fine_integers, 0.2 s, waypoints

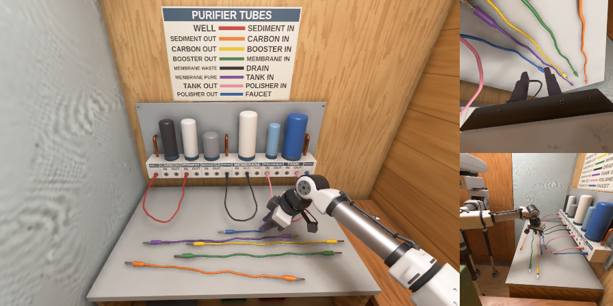R 714 -117 106, 23 44 -87, -90 43 -2, 32. Base. Head 0 28. Camera 261 0 615, 88 0 -47, 0 -100 0
71407,-11728,10577,-14260,22563,3613,3195,0,0,0,-9,4893

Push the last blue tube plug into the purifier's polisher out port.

69084,-7235,6963,-16945,20891,4387,3195,12,-4,1,10,4903
